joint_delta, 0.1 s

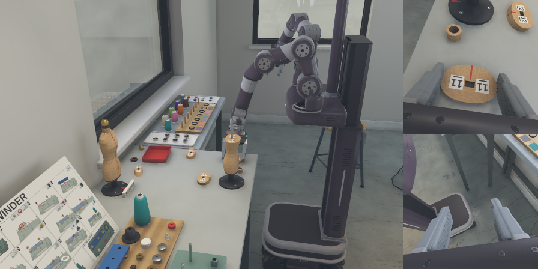R joints 70 -3 65 70 -154 -91 -153, 234 -375 223, 20 73 -65, 96 -28 -2, 60. L joints -2 15 85 63 106 -53 158, 364 347 21, -1 76 -65, 100 0 0, 80. Torso joints 698. Base. Camera 172 1729 756, 22 -89 -41, -97 -22 -3

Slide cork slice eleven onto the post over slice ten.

L500484497513504498493491 B500500500
